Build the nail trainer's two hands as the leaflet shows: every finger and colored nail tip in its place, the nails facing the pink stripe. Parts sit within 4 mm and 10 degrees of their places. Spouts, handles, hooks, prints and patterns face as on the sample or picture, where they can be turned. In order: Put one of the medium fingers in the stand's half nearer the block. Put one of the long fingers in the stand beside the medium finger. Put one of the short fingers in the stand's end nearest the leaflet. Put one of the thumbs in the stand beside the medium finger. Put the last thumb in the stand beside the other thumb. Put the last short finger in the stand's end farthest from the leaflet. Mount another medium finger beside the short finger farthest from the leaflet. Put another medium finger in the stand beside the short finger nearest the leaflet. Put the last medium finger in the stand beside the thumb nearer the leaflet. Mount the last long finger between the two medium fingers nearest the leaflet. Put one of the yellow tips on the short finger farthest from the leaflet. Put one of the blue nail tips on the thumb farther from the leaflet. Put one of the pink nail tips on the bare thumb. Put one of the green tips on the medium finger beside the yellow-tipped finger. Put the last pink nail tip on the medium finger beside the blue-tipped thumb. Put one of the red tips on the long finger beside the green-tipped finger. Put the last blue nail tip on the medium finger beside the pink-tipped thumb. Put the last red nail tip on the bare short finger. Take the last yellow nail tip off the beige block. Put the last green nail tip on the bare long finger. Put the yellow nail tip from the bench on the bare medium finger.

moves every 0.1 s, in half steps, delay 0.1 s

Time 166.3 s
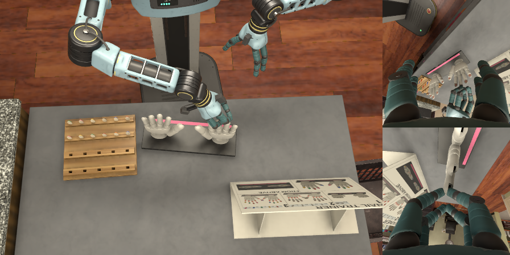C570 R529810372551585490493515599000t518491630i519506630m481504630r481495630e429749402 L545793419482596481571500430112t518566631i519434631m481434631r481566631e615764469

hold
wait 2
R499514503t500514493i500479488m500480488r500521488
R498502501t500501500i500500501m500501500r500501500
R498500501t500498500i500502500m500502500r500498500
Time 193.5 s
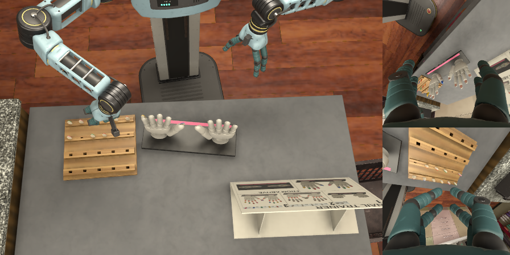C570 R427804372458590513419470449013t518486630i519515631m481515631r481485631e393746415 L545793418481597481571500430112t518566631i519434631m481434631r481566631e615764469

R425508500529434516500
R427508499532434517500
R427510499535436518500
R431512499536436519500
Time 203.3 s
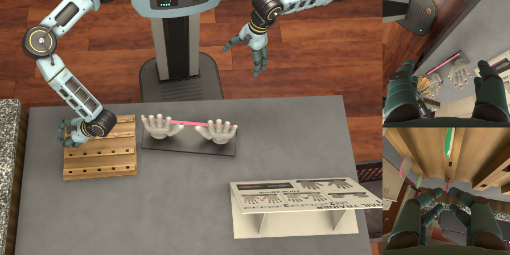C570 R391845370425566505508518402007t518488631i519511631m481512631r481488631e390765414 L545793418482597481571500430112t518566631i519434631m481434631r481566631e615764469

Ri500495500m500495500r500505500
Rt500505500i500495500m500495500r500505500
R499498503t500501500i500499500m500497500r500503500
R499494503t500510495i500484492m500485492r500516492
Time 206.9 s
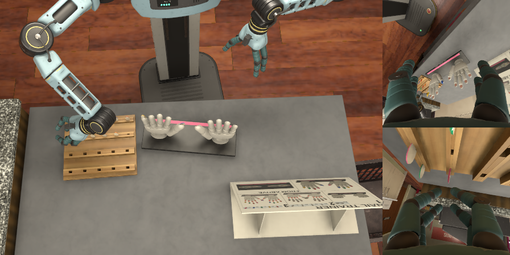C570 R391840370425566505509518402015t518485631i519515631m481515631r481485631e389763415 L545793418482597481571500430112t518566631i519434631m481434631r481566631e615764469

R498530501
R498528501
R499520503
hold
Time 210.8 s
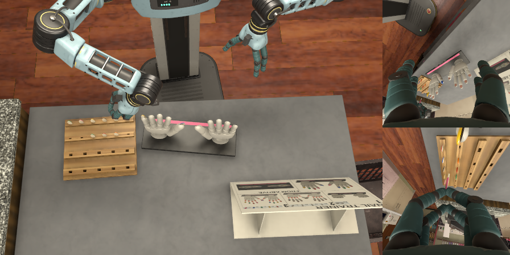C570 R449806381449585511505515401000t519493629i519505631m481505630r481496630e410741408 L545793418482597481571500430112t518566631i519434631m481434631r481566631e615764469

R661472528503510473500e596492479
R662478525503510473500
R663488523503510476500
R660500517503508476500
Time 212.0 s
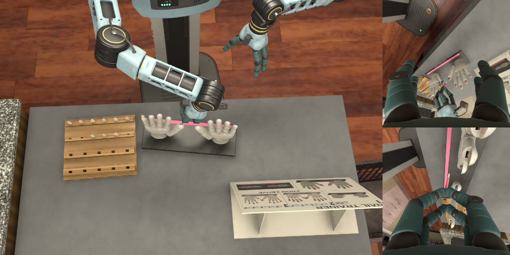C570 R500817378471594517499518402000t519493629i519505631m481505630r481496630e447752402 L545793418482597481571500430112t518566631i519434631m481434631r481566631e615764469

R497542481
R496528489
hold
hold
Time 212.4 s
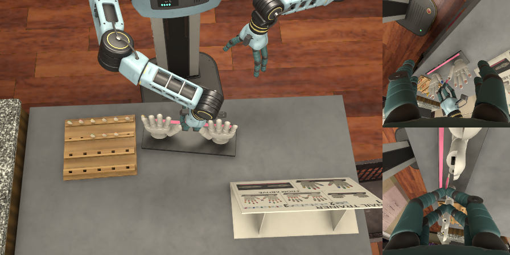C570 R499823376471594517500517402000t519493629i519505631m481505630r481496630e449756402 L545793418481596481571500430112t518566631i519434631m481434631r481566631e615764469

R498500501
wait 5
Rt500524485i500461466
R495500503
hold
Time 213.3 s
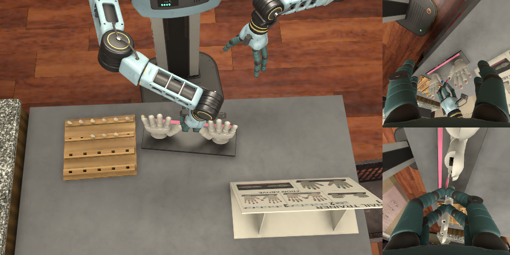C570 R499823376471594516500517401000t519493629i519505631m481505630r481496630e449756402 L545793418481596481571500430112t518566631i519434631m481434631r481566631e615764469

hold
hold
R496498502
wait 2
R504498495500500509500
R509496491502498517500
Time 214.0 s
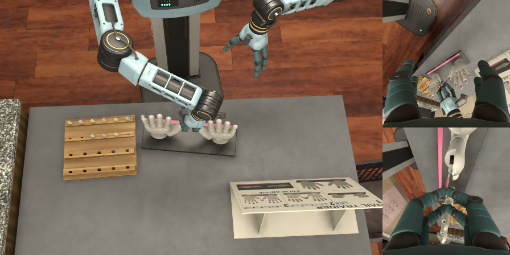C570 R499823376471594516500517401000t519493629i519505631m481505630r481496630e449756402 L545793418481596481571500430112t518566631i519434631m481434631r481566631e615764469

R511498492502498517500
R509502495
R504504500
R500506500
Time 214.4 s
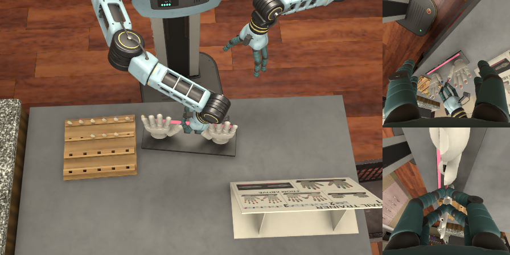C570 R501823374464592518499519402000t519493629i519505631m481505630r481496630e456758404 L545793418481596481571500430112t518566631i519434631m481434631r481566631e615764469

R499506503
R501508502
R504510503
R505512502
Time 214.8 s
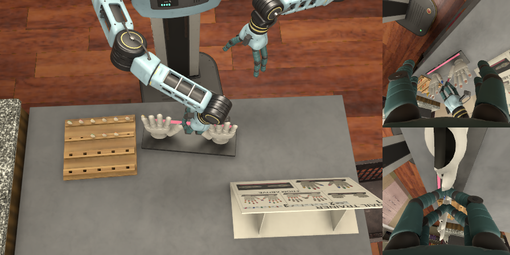C570 R501824374464592517499518402000t519493629i519505631m481505630r481496630e458759405 L545793418481597481571500430112t518566631i519434631m481434631r481566631e615764469

R504516503
R503518501
R503518501500500496500
R503516501
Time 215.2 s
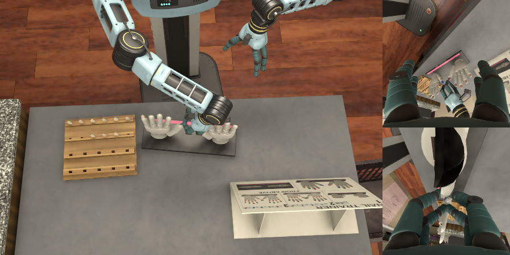C570 R502826374464592517499518402000t518493630i519505630m481505630r481496630e458760405 L545793418482596481571500430112t518566631i519434631m481434631r481566631e615764469

R501514502500500496500
hold
Rt500526483i500463469
hold
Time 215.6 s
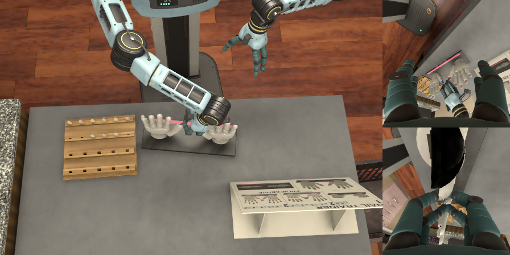C570 R502826374466593517499518402000t518492630i519504630m481505630r481496630e457760404 L545793418482597481571500430112t518566631i519434631m481434631r481566631e615764469

hold
R501506502t500514493i500479487m500479488r500521487
R498502501t501500500i500499500m500499500r500499500
R498500501t500498500i500502500m500502500r500498500
R496500502500500500500t500498500i500503500m500502500r500498500
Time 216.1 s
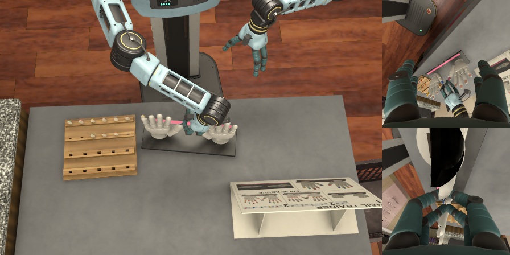C570 R502826374466593517499518402000t519490630i519504630m481506630r481494631e457760404 L545793418482597481571500430112t518566631i519434631m481434631r481566631e615764469

R495498503495500496500e484486495
R492494507492498490500e468472492
R490492508e470478491
Rt500502499e482484496
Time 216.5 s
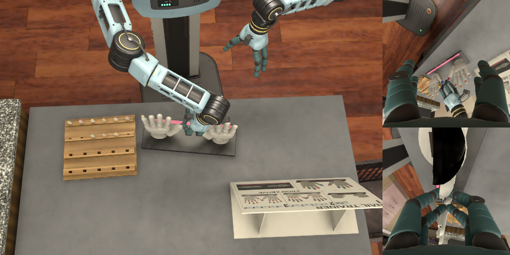C570 R501826374468594515500516401002t518488630i519506630m481508630r481492630e453757403 L545793418481596481571500430112t518566631i519434631m481434631r481566631e615764469

Rt500502500i500503501m500501500r500498500
Rt500502502i500498502m500497501r500503501
Rt500502502
Rt500503501
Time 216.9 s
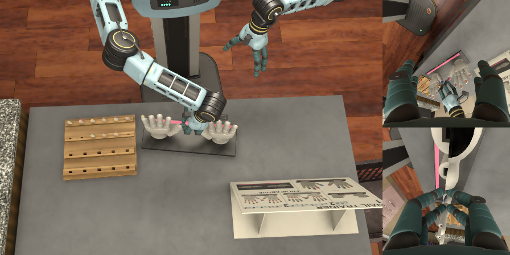C570 R501825374470594514501515401001t518490631i519507631m481507631r481493631e452756403 L545793418481596481571500430112t518566631i519434631m481434631r481566631e615764469

Rt500502500i500499500m500499500r500501500
Rt500511494i500484491m500484491r500516491
Rt500519489i500471481m500472481r500529481
R498500501t500525484i500464471m500464472r500536471
R503502501501500502500m500465472r500536471
R505504502501500506500i500465471m500465472
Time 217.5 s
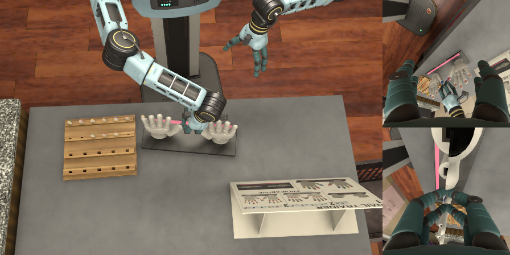C570 R501825374470594514501515401000t518496629i519502630m481505630r481495631e452756403 L545793418481596481571500430112t518566631i519434631m481434631r481566631e615764469

R508510502500500509500t501520487i500468475m500466474r500534473
R507512501500500509500t501519489i500470477m500468477r500533476
R505514502500500504500m500468476
R503518501500500500500t501519489i500471477r500533475
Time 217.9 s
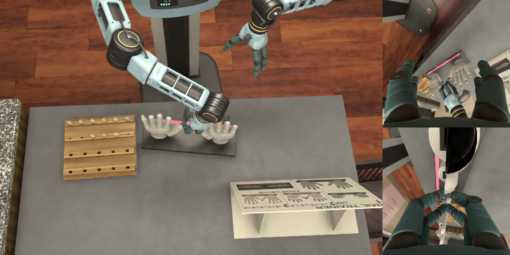C570 R501825374466593515500516401000t517496629i519501629m481505630r481495631e456758404 L545793418482596481571500430112t518566631i519434631m481434631r481566631e615764469

Rt502520488i500470476m500467475r500534474
Rt502519489i500471477m500468476r500533475
R504514503500500500500i500470477m500467476
Rt502519489i500469476m500467475r500534474
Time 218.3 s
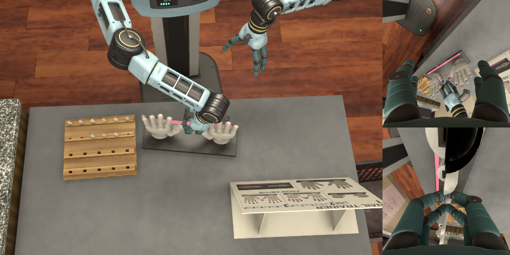C570 R501826374467593515500516401000t517496628i519503630m481505630r481495631e456758404 L545793418482597481571500430112t518566631i519434631m481434631r481566631e615764469

Rt502520488i500467474m500466473r500535473
Ri500466472m500465472r500535472
Rt502521487i500464471m500464471r500536471
Rt502521486i500463469m500463470r500537469
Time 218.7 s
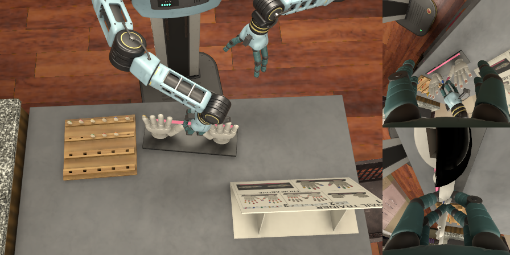C570 R502827374466593515500516401000t517496628i519504631m481505630r481495630e456758404 L545793418481596481571500430112t518566631i519434631m481434631r481566631e615764469

Rt502522486i500462468m500463469
Ri500462467r500538468
R496502502t502517490i500467475m500468476r500532476
R496498502t501511494i500475483m500476484r500524484
R494494501t501505497i500484490m500485491r500515491
R492488502t501499500i500494496m500495496r500506496
R489484504t501497500i500496497m500497497r500504497
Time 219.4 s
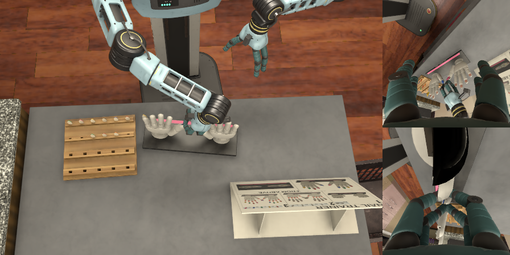C570 R502827374466593515500516401000t517495628i519505631m481505630r481495631e456758404 L545793418481596481571500430112t518566631i519434631m481434631r481566631e615764469

R486480503t501494501i500503499m500503499r500497499
R488484502t501490502i500511501m500510501r500489501
Rt500490502i500513501m500512501r500487501
Ri500510501m500509501r500490501
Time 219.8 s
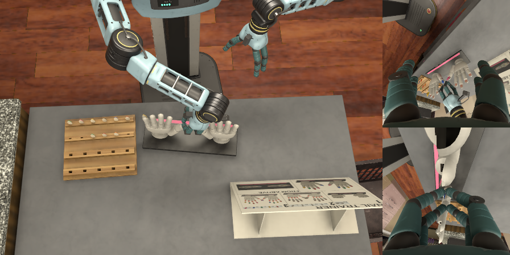C570 R500824374466593514500515401007t518487630i519510631m481511630r481489630e454756404 L545793418481596481571500430112t518566631i519434631m481434631r481566631e615764469

R496498502t500497501r500496501
Rt500500501i500501500m500501500
Rt500501500i500499500m500499500r500501500
hold
Rt500501500
R497498504t500503500i500497500m500497501r500503500
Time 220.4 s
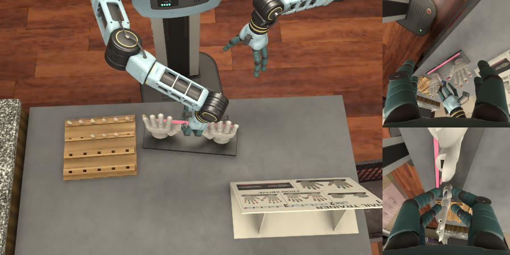C570 R500824374466593515500516401017t518483631i519517631m481517631r481483631e454756404 L545793418481596481571500430112t518566631i519434631m481434631r481566631e615764469

R500498512496502502500t500505498i500491497m500493498r500509497
R502496520495502503500t500503500i500497500m500497500r500503500
R504498523494502506500t500507498i500489496m500490496r500511496
R504500520496502505500t500500501i500502501m500501501r500499501
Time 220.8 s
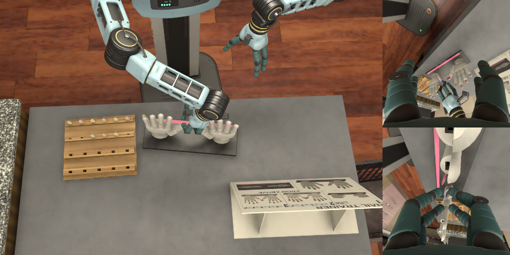C570 R501823376465593513499513401007t518488630i519511630m481511630r481489630e454755404 L545793418481596481571500430112t518566631i519434631m481434631r481566631e615764469

R505506513497502504500t500504498i500492497m500492497r500508497
R507510508t500497501i500505502m500504502r500495502
R506512503
R505512502
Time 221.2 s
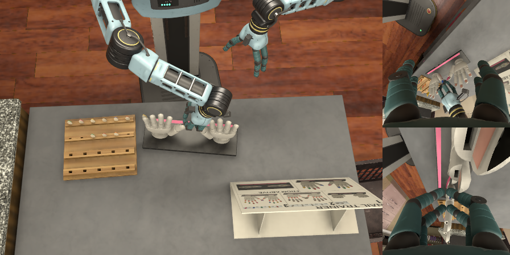C570 R502825377463592512498512401006t518488630i519510630m481510630r481490630e455756404 L545793418481596481571500430112t518566631i519434631m481434631r481566631e615764469

R503508501r500497501
hold
hold
Rt500504500i500496500m500496500r500505500
hold
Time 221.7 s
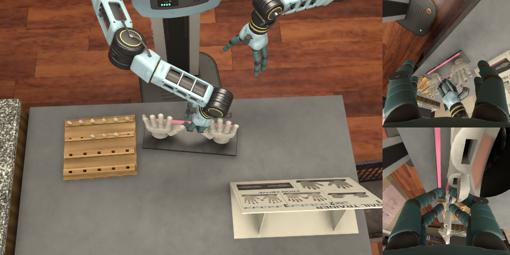C570 R503826377464592512498512401009t518487631i519513631m481513631r481487631e456757404 L545793418481596481571500430112t518566631i519434631m481434631r481566631e615764469

Rt500504500i500496500m500495500
Rt500504500i500495500m500495500r500505500
Rt500499500i500494500m500495500r500505500
hold
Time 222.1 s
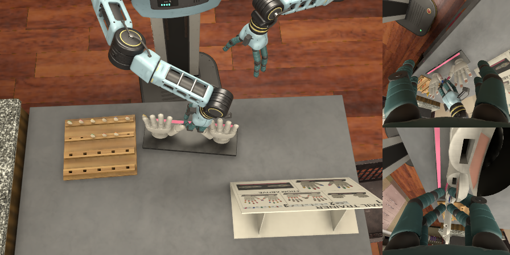C570 R503826377464592512498512401004t518491631i519511632m481507631r481493631e456757404 L545793418481596481571500430112t518566631i519434631m481434631r481566631e615764469

Rt500503499i500494497m500496498r500504498
Rt500514494i500481489m500482490r500518490
Rt500523488i500469478m500469478r500531478
R499500498t500527482i500462468m500462467r500538467
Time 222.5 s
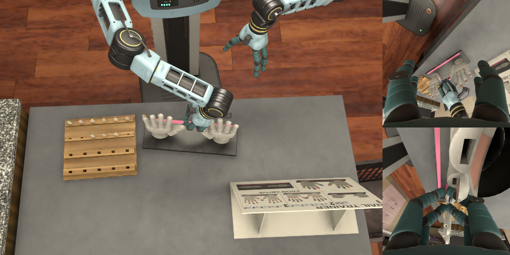C570 R503826377463592512498512401000t518493630i519506630m481506631r481495631e456757404 L545793418481596481571500430112t518566631i519434631m481434631r481566631e615764469

R499500494503498501500i500463470m500462468r500537468
R500502491m500463469
R499504489505498502500t501524484i500464471r500537469
R499504489
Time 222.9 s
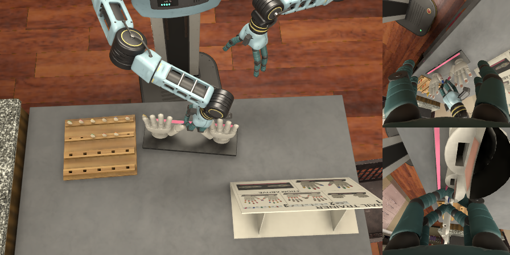C570 R503826376463592513499513401000t518495629i519505629m481505630r481496630e458758405 L545793418482596481571500430112t518566631i519434631m481434631r481566631e615764469

R500506488
hold
hold
hold
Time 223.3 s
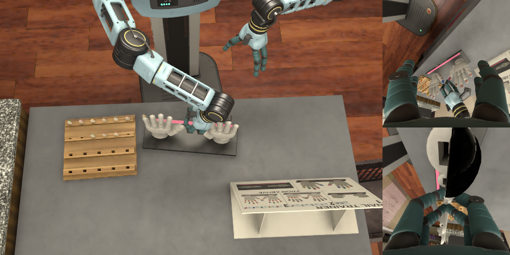C570 R503826375463592514499515401000t518494629i519505629m481505630r481496630e459759405 L545793418482596481571500430112t518566631i519434631m481434631r481566631e615764469

R502506499500500500500
hold
hold
hold
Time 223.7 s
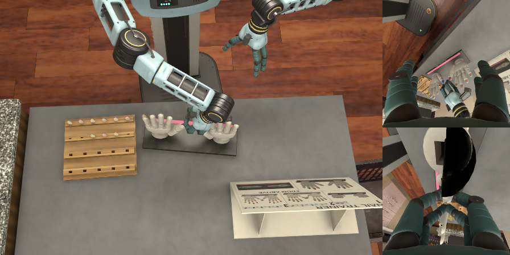C570 R503826375463592514500515401000t518494629i519505629m481505630r481496630e459759405 L545793418482597481571500430112t518566631i519434631m481434631r481566631e615764469

R501506502498498501500
R499508503497496499500
R499510503496494497500
R498510501496494497500
hold
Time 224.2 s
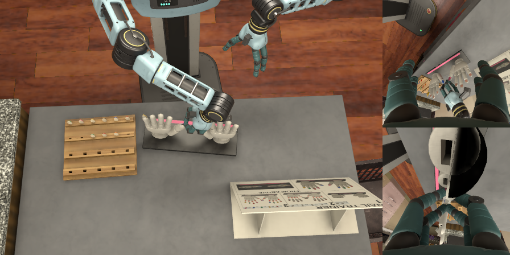C570 R502826375463592513502514401000t518494629i519505629m481505630r481496630e458758405 L545793418482596481571500430112t518566631i519434631m481434631r481566631e615764469

hold
hold
hold
hold
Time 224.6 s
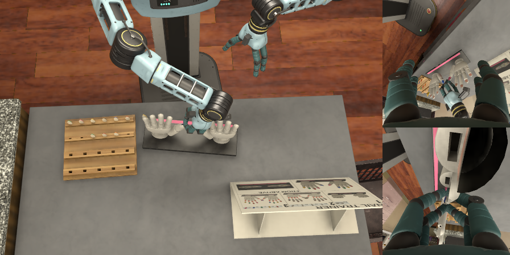C570 R502826375464592511504514401000t518494629i519505629m481505630r481496630e457758405 L545793418482597481571500430112t518566631i519434631m481434631r481566631e615764469

R501504502t501514493i500480488m500479487r500521487
R499502503t500499500i500499500m500499500r500499500
R499500503t500498500i500502500m500502500r500498500
R498498501t500497500i500503500m500503500r500497500
R499480503
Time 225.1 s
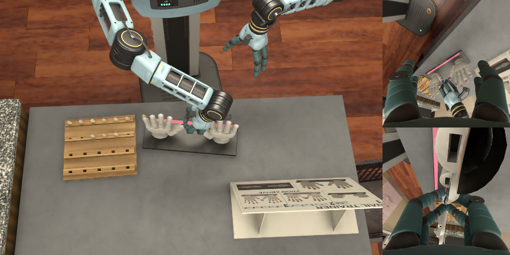C570 R502827375463592511504513401000t518491630i519507630m481507631r481492631e457758405 L545793418481597481571500430112t518566631i519434631m481434631r481566631e615764469

R497458504
R495434503
R488418502497504499500i500502500m500503500r500497500
R463412507495514496500t501498501i500503501
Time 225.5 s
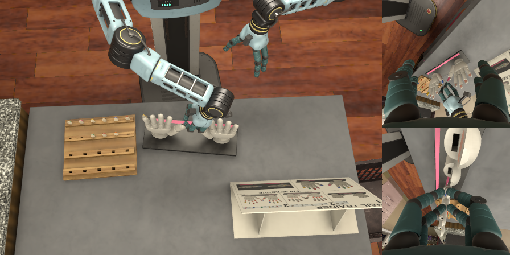C570 R502818375463592511503513401002t518490630i519509630m481509630r481491630e455753405 L545793418481596481571500430112t518566631i519434631m481434631r481566631e615764469

R437414510491528491500t501495501i500506501m500506500r500494500
R415430515486546487500m500505501r500495501
R405446518485560485500
R405464522486568483500
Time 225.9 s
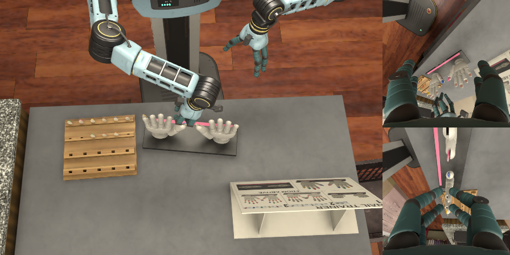C570 R491806376471595511484506402012t519486631i519514631m481514631r481486631e438744403 L545793418481596481571500430112t518566631i519434631m481434631r481566631e615764469

R410476522488572482500i500501500r500499500e371470514
R413482520490572482500
R415486519493574483500
R417490518496574484500
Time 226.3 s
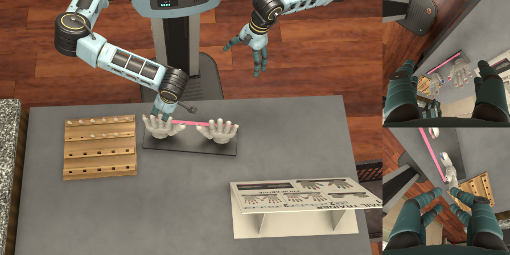C570 R478803380486598513447503415013t519485631i519515631m481515631r481485631e417739406 L545793418481596481571500430112t518566631i519434631m481434631r481566631e615764469

R417492518498574483500
R418494517500574484500
R419496515502574483500
R421498514506572485500e404516553
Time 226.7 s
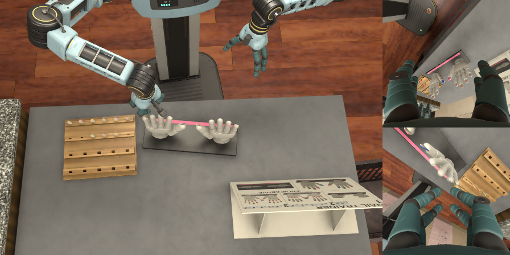C570 R465802382501599514418509443013t519485631i519515631m481515631r481485631e399741414 L545793418481596481571500430112t518566631i519434631m481434631r481566631e615764469

R421498514507572485500
R423498513510572485500
R422500511513572486500
R422502511517570486500
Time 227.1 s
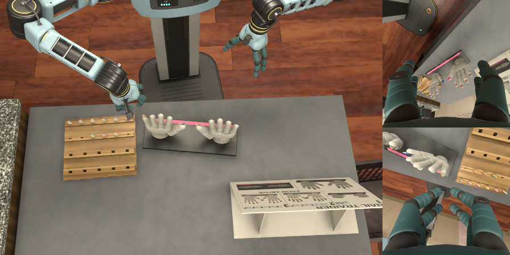C570 R453802384516598515404519481013t519485631i519515631m481515631r481485631e384745424 L545793418481596481571500430112t518566631i519434631m481434631r481566631e615764469

R422502508519570485500
R422502508522570486500
R423504506523568488500
R423504506526568488500
